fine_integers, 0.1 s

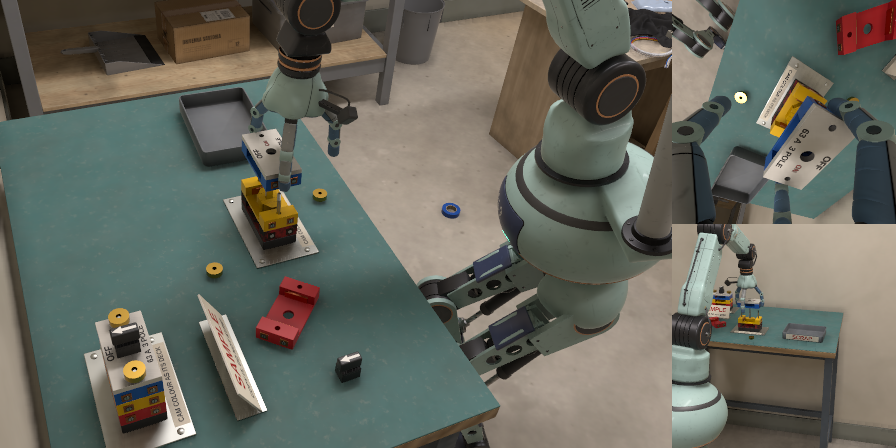R 476 153 140, 4 2 -100, 93 37 5, 121, tips 0 -73 147, 56 30 149, -61 31 148. Camera 505 1014 796, -9 -73 -68, -100 5 9
47591,15335,14029,17543,25773,610,12062,0,-7281,14715,5640,3026,14865,-6083,3065,14796

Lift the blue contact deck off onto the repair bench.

46039,16788,14611,17520,25746,697,10581,0,-7290,14710,4303,2731,14957,-4993,2902,14943
